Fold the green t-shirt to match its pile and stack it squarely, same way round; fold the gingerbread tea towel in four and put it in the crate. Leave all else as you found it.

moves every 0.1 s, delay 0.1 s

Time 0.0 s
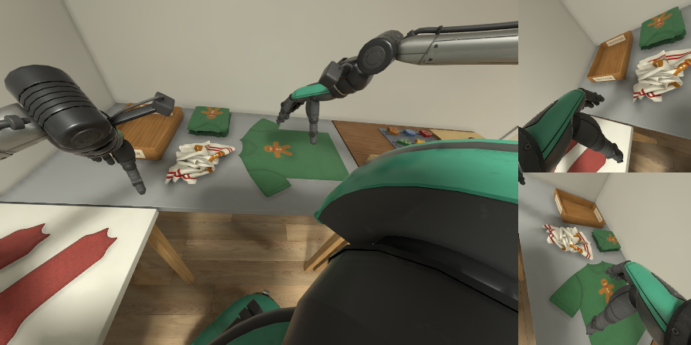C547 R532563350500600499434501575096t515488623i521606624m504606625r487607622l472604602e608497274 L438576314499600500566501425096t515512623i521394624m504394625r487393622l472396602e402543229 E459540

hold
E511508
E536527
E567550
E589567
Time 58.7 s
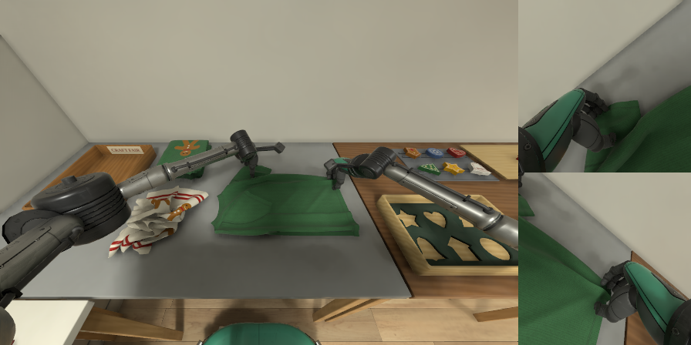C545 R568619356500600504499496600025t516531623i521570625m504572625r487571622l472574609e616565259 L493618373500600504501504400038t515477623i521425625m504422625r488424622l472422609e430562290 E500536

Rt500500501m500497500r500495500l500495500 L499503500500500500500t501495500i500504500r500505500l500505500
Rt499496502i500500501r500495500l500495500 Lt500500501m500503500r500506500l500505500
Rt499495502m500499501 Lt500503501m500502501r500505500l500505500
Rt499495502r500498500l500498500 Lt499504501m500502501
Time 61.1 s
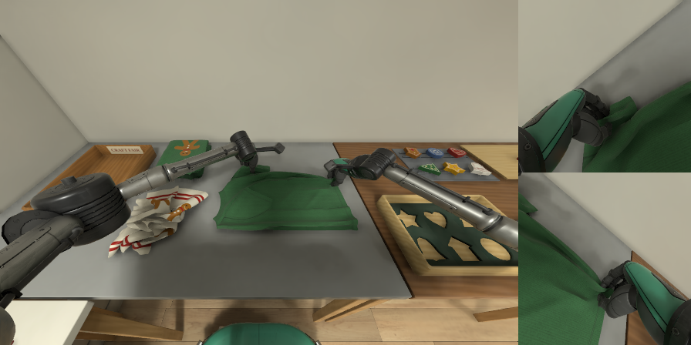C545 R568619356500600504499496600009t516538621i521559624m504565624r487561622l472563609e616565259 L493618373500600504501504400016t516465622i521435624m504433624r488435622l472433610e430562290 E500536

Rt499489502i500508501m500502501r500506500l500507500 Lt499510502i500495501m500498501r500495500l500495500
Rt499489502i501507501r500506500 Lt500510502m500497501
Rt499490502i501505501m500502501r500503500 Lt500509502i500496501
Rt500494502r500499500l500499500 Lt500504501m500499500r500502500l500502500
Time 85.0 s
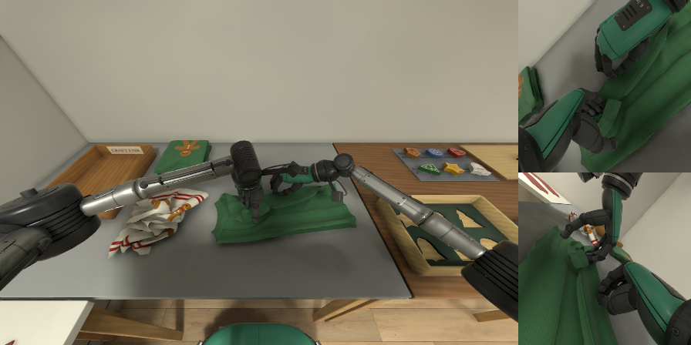C545 R517618342463593506409462515003t516539624i521557625m504557625r487558621l472559609e601577268 L498612320501593464501464407060t515491624i521416625m504415625r488415622l473413609e418564284 E500536

L500500491499500500500
Rt497487503 L500499492
Rt497486503 L500499494499500500500
L500500496
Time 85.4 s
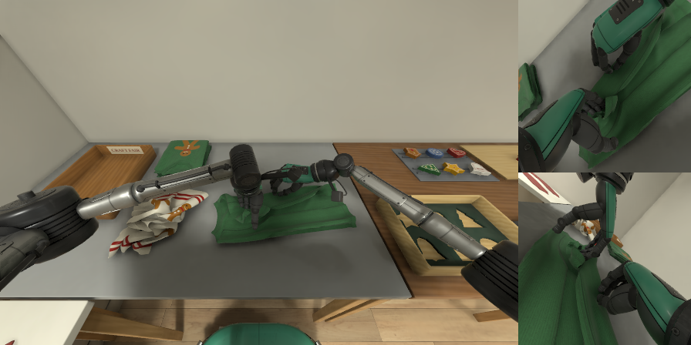C545 R517618342463593506409462515003t515539624i521557625m504557625r487558621l472559609e601577268 L498612316501593463501463407060t515491624i521416625m504415625r488415622l473413609e417564284 E500536

hold
Rt497486503
hold
R502506500t497485503
hold
Rt498485502
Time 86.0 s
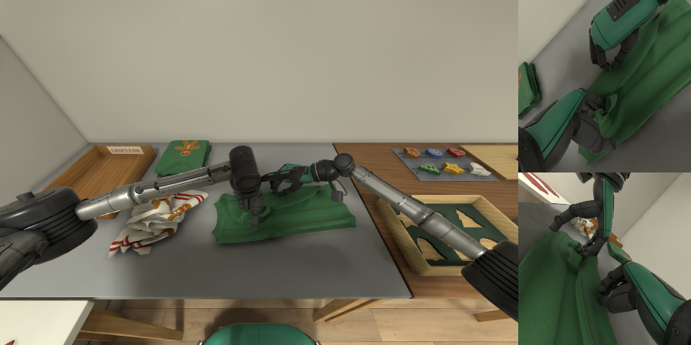C545 R518617342463593506409462515004t515538624i521557625m504557625r487558621l472559609e602577268 L498612315501593463501463407060t515491624i521416625m504415625r488415622l473413609e417565284 E500536

L501500501
Rt498484502
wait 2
L500500500
L500500499
Rt498484502 L500500497
L500500496
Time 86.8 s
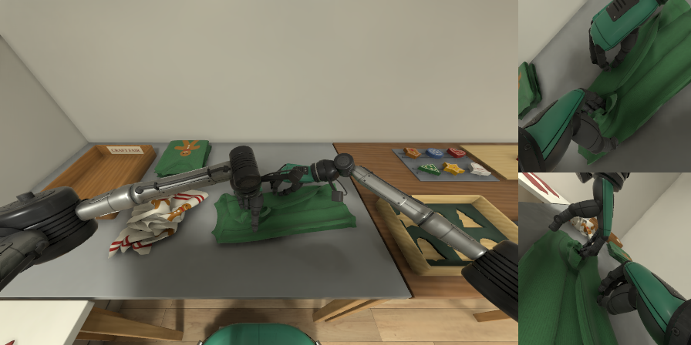C545 R517617342463593506409462515005t515537624i521557625m504557625r487558621l472559609e602577268 L498612315501593463501463407060t515491624i521416625m504415625r488415622l473413609e417565284 E500536

L499501494501500501500
L499501492
L499501491502500500500
L499501490
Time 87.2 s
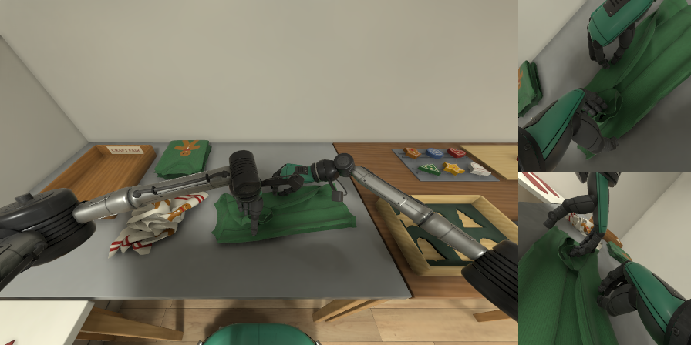C545 R517617342463593507409462515006t515536624i521557625m504557625r487558621l472559609e602577268 L498612311500594465501465406060t515491624i521416625m504415625r488415622l473413609e416565283 E500536

L499501489502500500500e495498499
Rt499486503 L499501489
L499500489501500500500
L499501488501500500500
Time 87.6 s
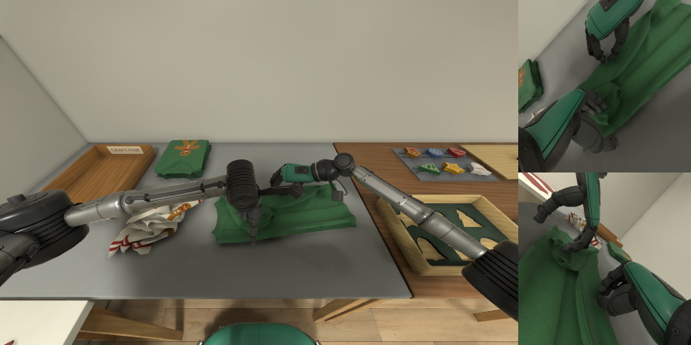C545 R517617342463593507409462515005t515537624i521557625m504557625r487558621l472559609e602576268 L497612307501594467501467406060t515491624i521416625m504416625r488415622l473413609e414565282 E500536

Rt499486503 L499501488502500500500
Rt499487503 L499501489502500500500
L499501490502500500500
L499501490
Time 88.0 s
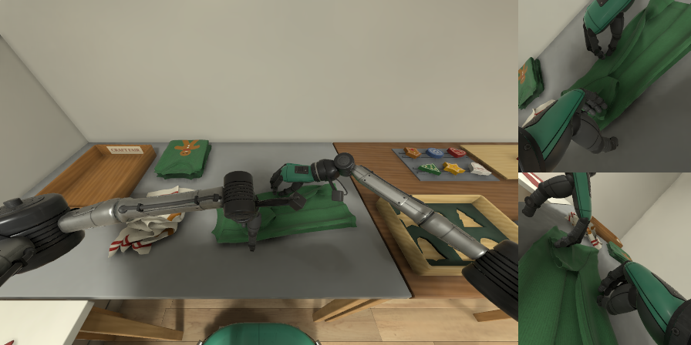C545 R518617342463593507409462515005t515537625i521557625m504557625r487558621l472559609e602576268 L497612302501595470501470405060t515491624i521416625m504416625r488415622l473413609e412566280 E500536

L499501490501500500500
L499501492501500500500
L499500494
L500500494501500501500
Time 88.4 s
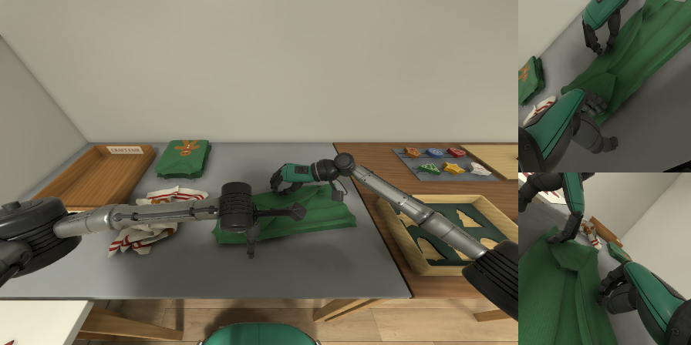C545 R518617342463593507409462515005t515537625i521557625m504557625r487558621l472559609e602576268 L497612298501596472501472404060t515491624i521416625m504415625r488415622l473413609e411566280 E500536

Rt500487502 L500501496
L500501498
hold
hold
hold
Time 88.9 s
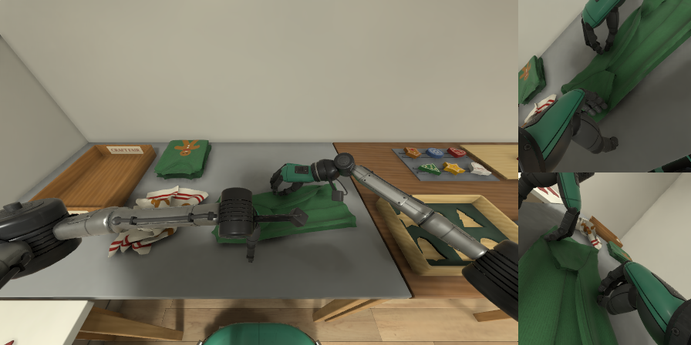C545 R518617342463593507409462515005t515537624i521557625m504557625r487558621l472559609e602576268 L496613297500596473501473404060t515491624i521416625m504416625r488415622l473413609e412567279 E500536

R501504499t499485502i500501500m500501500r500501500l501501500 L500497501
R501501499499501499500t499484502i500503500m500502500r500502500l501502500 L500495501501501500500
R502497500t500484502m500502500r500502500l500502500 L499491502503502500500
R504492500500502499500t500485502i500503500m500503500r500503500l500503500 L498489503504503500500
R504488500500503499500t500489501r500502500 L498486504504503500500
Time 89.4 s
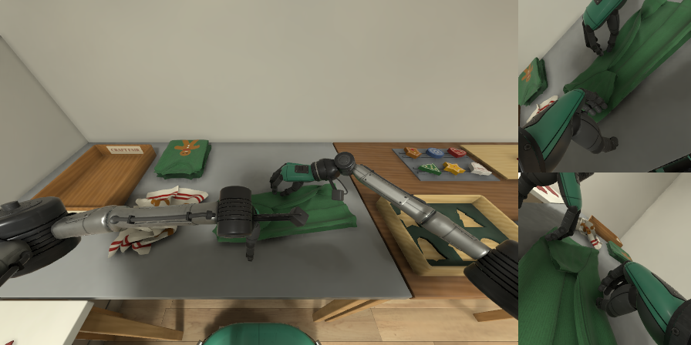C545 R518616341464593506408463516016t515528625i521559625m504559625r487559621l472561609e603575267 L496610297500597475500475403060t515491624i521416625m504416625r488415622l473413609e411565279 E500536

R504486501500503499500t500493500i500502500m500502500r500502500l500503500 L498486504504504500500
R503486501499503498500t500503499e507489501 L499487504505504500500
R504488500499504498500t500508499i500503500m500503500r500503500l500503500 L499489504504504499500t500499500r500502500l500502500
R506490499499505498500t500509499l500502500 L500491505503505499500t500494500i500503500m500501500
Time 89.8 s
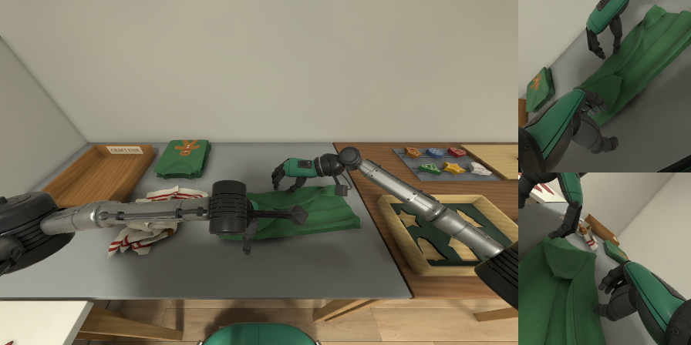C545 R520611342467594508408466521025t515522626i521562625m504561625r487562621l472565609e606572267 L495605299498598482494482402060t515491624i521416625m504416625r488415622l473413609e409563280 E500536

R510493499499506498500t500505499i500503500m500504500r500504500l500503500 L501493506503507498500t500497500i500502500m500502500l500502500
R514493500498507498500m500502500 L502494508504509498500t500496500i500502500r500502500l500501500
R519494500497510497500t500499500i500502500m500502500r500502500l500502500 L503494509504510498500t501491499i500505499m500504499r500503500l500503500
R523493500497512496500t500498500i500502500m500502500r500502500l500502500 L504494511504512498500t500499500i500501500m500501500e492492498
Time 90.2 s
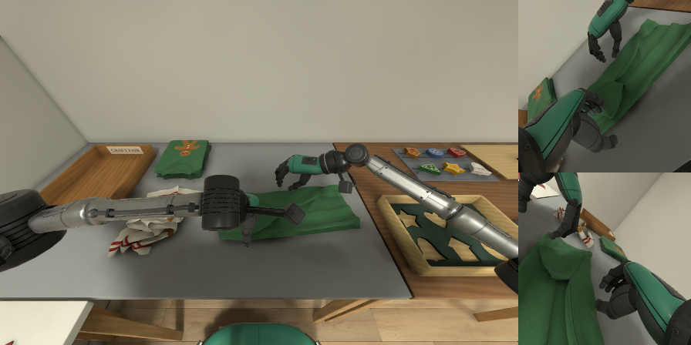C545 R525607342470595509410469530021t515529624i521565625m504565625r487566622l472568609e610568264 L496602302499599487483487402053t515486624i521418625m504417625r488418622l473416609e407561279 E500536

R526493499497513495500t500498500i500502500m500502500r500502500l500502500 L504495512504514498500t500495500i500504500m500503500r500503500l500503500e491491498
R529494500496515495500t500497500i500503500m500503500r500503500l500503500 L505495513504515497500t499503500i500501500
R530495500496516495500m500502500r500502500l500502500 L506495513504515497500t499500500i500502500r500503500l500502500
R532494500496516495500t500497500i500503500m500503500r500503500l500503500 L505494514505516497500t500499500i500501500
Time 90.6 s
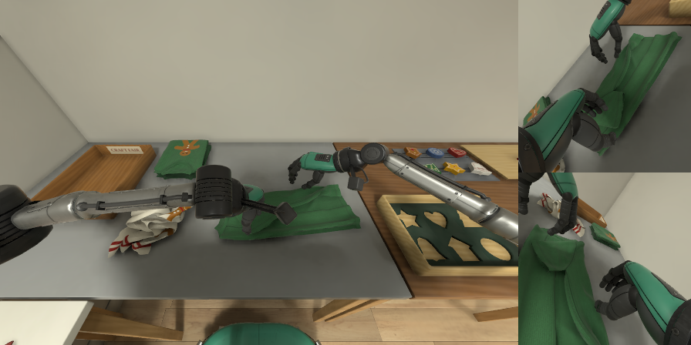C545 R536605342479597509416477550027t515526625i521568625m504568625r487569622l472571609e617562259 L498599308500600492463493407046t515483624i521422625m504421625r488421622l473419609e404558278 E500536

R533494500495517495500 L506495514505516497500t501492499i500503500m500501500r500503500l500503500
R534494500495517495500t500497500i500503500m500503500r500503500l500503500 L506495513504516497500t500499500i500502500m500504500
R534495500495517495500r500501500 L506496514504516497500t500496500i500503500m500502500r500503500l500503500
R532496500496516495500t500496500i500504500m500503500r500503500l500504500 L506496513504516497500t500502500m500501500
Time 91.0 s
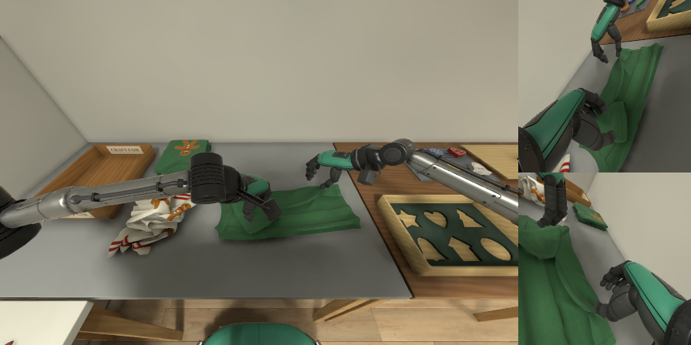C545 R551603342488599507430486570033t515523625i521571625m504571625r487572622l472574609e623556253 L500597314502600499442500418040t515479624i521425625m504423625r488424622l473422609e401556277 E500536

R530497501496515495500t500498500i500502500r500502500l500502500 L506496512504515497500t500501500i500500501m500501500r500503500l500503500
R528497501496514495500t501496500i500503500m500504500r500504500l500503500 L505497511503513498500t500496500i500502500m500502500
R526497500496512496500t501498500m500502500r500502500 L504498510503512498500t500499500r500503500e499495501
R522497500497510496500t500496500i500504500m500503500r500504500l500504500 L504498509502510498500t500498500i500503499m500505500l500502500
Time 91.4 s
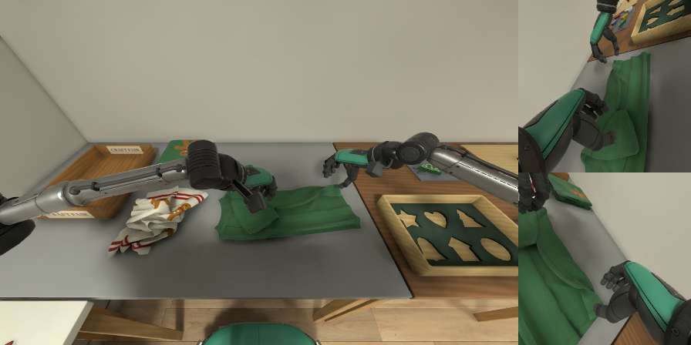C545 R564601343496600503446495584040t515519625i521574625m504575625r487575622l472577609e625552250 L503596319505600503427505432037t515478624i521427625m504425625r488427622l473425609e401555277 E500536

R518498500498509497500t500498500i500502500r500502500l500502500 L503498507502508498500t500497500i500503500m500501500r500502500l500503500
R512498500498506498500t500496500i500504500m500504500r500504500l500504500 L502498504501506499500t500499500i500501500m500501500l500502500
R508499500499504499500 L501499503501504499500m500501500r500501500
R504499500i500502500 Lt500493499i500503500m500504500
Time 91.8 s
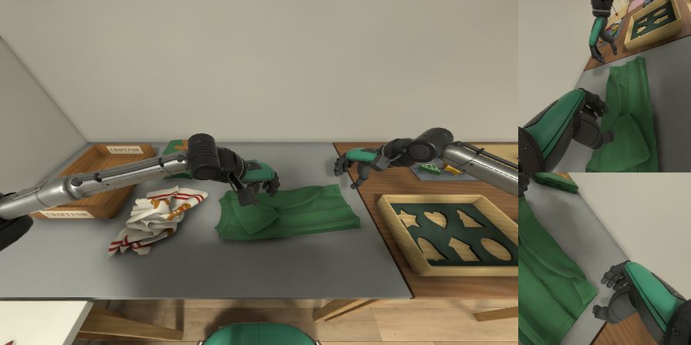C545 R570600343499600500456500590048t515516625i521578625m504578626r487579622l472581609e626550249 L504595322507600505420508441033t515476624i521429625m504427625r488430622l473428609e401554277 E500536

Lt500499500i500501500m500502500
Lt500498500i500502500
Lt500503501i500500501m500501500
Li500500501
Li500499500
L500500499t500501500i500500499
